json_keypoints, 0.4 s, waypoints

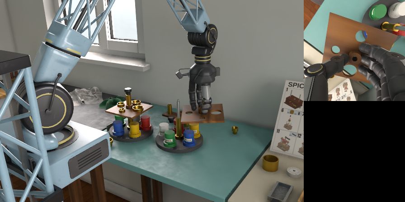R 651 -145 217, 0 0 -100, 72 69 0, 26, tips 0 -24 176, 30 19 177, 0 25 178, -30 21 177. Camera -401 -733 713, 73 58 -36, 61 -79 -5
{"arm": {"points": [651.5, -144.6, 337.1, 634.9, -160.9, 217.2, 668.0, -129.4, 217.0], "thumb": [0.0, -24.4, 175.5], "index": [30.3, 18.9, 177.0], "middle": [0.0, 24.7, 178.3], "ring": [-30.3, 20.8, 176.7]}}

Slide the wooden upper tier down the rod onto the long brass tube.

{"arm": {"points": [675.5, -77.7, 374.9, 669.4, -92.0, 254.9, 679.8, -63.4, 254.9], "thumb": [0.0, -13.8, 172.3], "index": [30.3, 15.4, 176.4], "middle": [0.0, 13.5, 175.5], "ring": [-30.3, 17.1, 176.5]}}
